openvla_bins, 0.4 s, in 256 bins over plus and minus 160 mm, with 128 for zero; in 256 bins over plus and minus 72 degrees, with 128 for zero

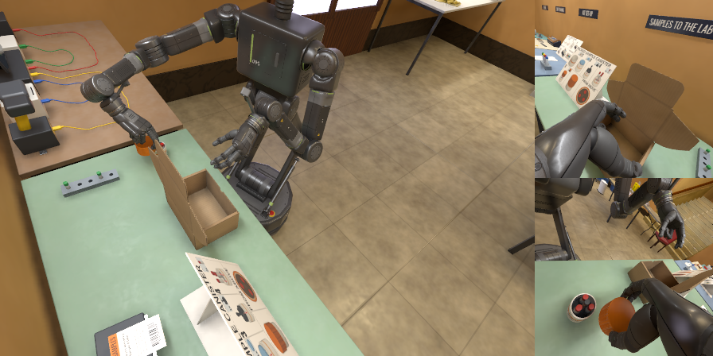R -444 -130 991, -14 64 75, 96 28 -6, 57, tips 16 11 124, 23 83 125, 6 83 125, -10 43 56, -22 42 51. L -162 -79 865, -87 41 26, -13 -72 68, 82, tips 15 2 124, 24 -95 126, 6 -96 125, -10 -40 66, -22 -39 60. Base. Camera 1648, 14 -64 -76

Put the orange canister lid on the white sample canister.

136 123 133 129 122 120 112 128 128 128 128 128 128 128 128 128 128 128 128 128 128 128 71 116 174 126 145 147 219 128 128 128 128 128 128 128 128 128 128 128 128 128 128 128 128 128 128
